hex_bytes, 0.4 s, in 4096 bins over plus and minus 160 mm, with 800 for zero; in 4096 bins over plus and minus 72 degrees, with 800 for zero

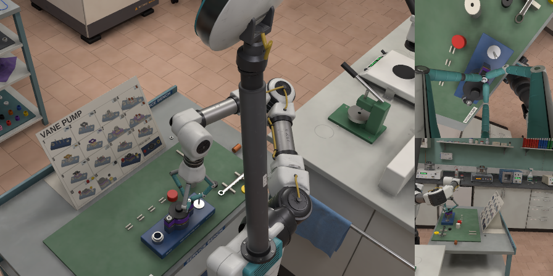R -5 1286 945, -6 100 -6, 72 0 -70, 14, tips 0 -11 165, 13 3 168, -10 12 167. Camera 1375, 3 72 70, 100 -5 0

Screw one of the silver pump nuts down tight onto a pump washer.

8077FB7B78027FE788E8E8007E68137FE82C8017F47D8808
